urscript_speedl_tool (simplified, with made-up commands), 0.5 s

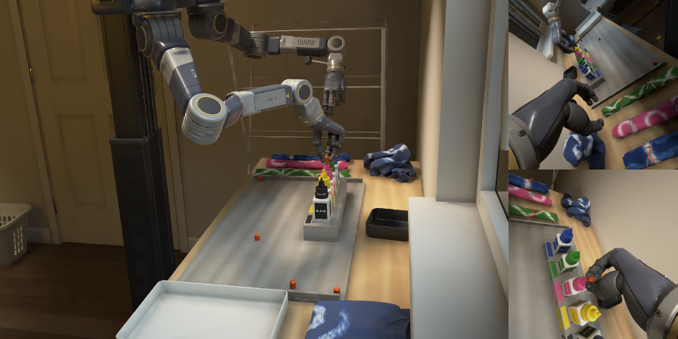R 182 487 1540, 0 100 0, 85 0 53, 4, tips 15 36 124, 24 55 126, 6 55 126, -10 43 56, -22 42 51. L 244 448 1944, 1 100 0, 23 0 97, 37, tips 15 -21 124, 24 -73 125, 6 -73 125, -10 -40 66, -21 -39 59. Base. Camera 674, -2 32 95, 100 5 0

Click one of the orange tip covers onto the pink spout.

right: speedl(in_tool([0.001, 0.001, 0.013, 0.00, 0.00, 0.00]), a=5)
right: rq_move(255)
right: set_thumb([0.000, 0.000, 0.000])
right: set_index([0.000, 0.000, 0.000])
right: set_middle([0.000, 0.000, 0.000])
right: set_ring([0.000, 0.000, 0.000])
right: set_little([0.000, 0.000, 0.000])
left: speedl(in_tool([0.000, 0.000, 0.000, 0.00, 0.00, 0.00]), a=5)
left: rq_move(156)
left: set_thumb([0.000, 0.000, 0.000])
left: set_index([0.000, 0.000, 0.000])
left: set_middle([0.000, 0.000, 0.000])
left: set_ring([0.000, 0.000, 0.000])
left: set_little([0.000, 0.000, 0.000])
set_base([0.000, 0.000, 0.000])
